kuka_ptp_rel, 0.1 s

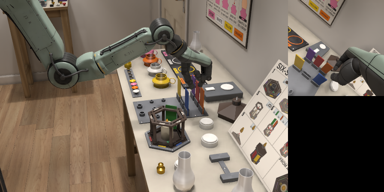R joints 20 15 100 7 -75 -9, 660 -157 991, 7 0 -100, 98 -16 7, 4, tips 20 40 149, 21 73 150, 8 52 89, -13 48 80. Torso joints 767. Base. Camera 20 -1108 1556, 36 80 -47, 90 -43 -3

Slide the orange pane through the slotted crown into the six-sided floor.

PTP_REL {A1 -1.96, A2 0.85, A3 -1.85, A4 -4.22, A5 1.10, A6 5.75}
